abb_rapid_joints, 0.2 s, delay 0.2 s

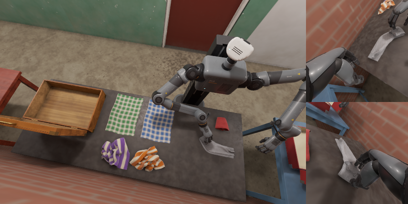R joints 43 53 -86 128 -5 -53 77, 435 23 816, 19 15 -97, 79 56 24, 44, tips 17 17 123, 26 77 124, 6 77 124, -15 77 121. L joints 25 124 -43 130 120 -23 -18, 457 375 933, 0 0 -100, -86 51 0, 36, tips 17 -21 124, 26 -73 125, 6 -73 124, -15 -73 121. Torso joints 614. Base. Camera 710 -406 1999, -39 -4 -92, -16 99 3
T_ROB_R: MoveAbsJ [43.3,53.2,-85.7,127.8,-4.7,-52.8,76.8], vmax, fine, tool0;
T_ROB_R: g_MoveTo 43.8;
T_ROB_R: Set_thumb [17.0,16.7,123.2];
T_ROB_R: Set_index [26.3,76.9,124.4];
T_ROB_R: Set_middle [5.6,77.1,124.2];
T_ROB_R: Set_ring [-15.3,77.1,121.3];
T_ROB_L: MoveAbsJ [24.9,123.5,-43.4,130.0,120.2,-23.0,-18.1], vmax, fine, tool0;
T_ROB_L: g_MoveTo 35.9;
T_ROB_L: Set_thumb [17.0,-20.7,123.5];
T_ROB_L: Set_index [25.9,-73.3,125.0];
T_ROB_L: Set_middle [5.6,-72.9,124.2];
T_ROB_L: Set_ring [-14.9,-73.4,121.0];
Set_torso [613.6];
Set_base [0.0,0.0,0.0];

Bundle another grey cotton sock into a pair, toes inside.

T_ROB_R: MoveAbsJ [42.7,52.7,-85.8,126.8,-5.4,-52.4,76.9], vmax, fine, tool0;
T_ROB_R: g_MoveTo 43.5;
T_ROB_R: Set_thumb [17.1,16.6,123.2];
T_ROB_R: Set_index [26.4,76.9,124.4];
T_ROB_R: Set_middle [5.6,76.7,124.0];
T_ROB_R: Set_ring [-15.5,77.1,121.3];
T_ROB_L: g_MoveTo 35.8;
T_ROB_L: Set_thumb [17.1,-20.8,123.5];
T_ROB_L: Set_index [26.1,-73.8,124.6];
T_ROB_L: Set_middle [5.6,-72.8,124.3];
T_ROB_L: Set_ring [-15.1,-73.0,121.5];
Set_base [0.2,0.0,0.0];
